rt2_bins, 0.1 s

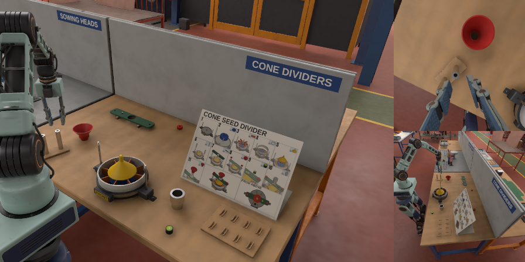R 403 421 1015, 0 -1 -100, 70 -72 1, 36. Base. Camera -275 -724 1714, 72 46 -52, 56 -83 5

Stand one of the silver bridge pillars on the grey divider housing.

0 128 130 124 128 129 130 188 128 128 128
